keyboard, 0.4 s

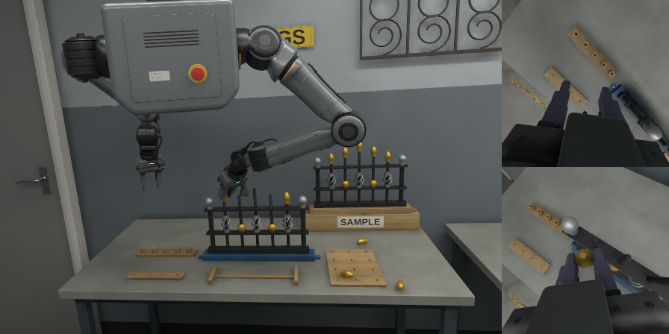R -122 425 1344, -39 75 53, 80 0 59, 25. L -405 395 1392, -10 98 18, 87 0 48, 44. Base. Camera 1468, -1 24 97, 100 6 0

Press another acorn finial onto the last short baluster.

R> a3 f6 w36 i1 q1 j1 x25
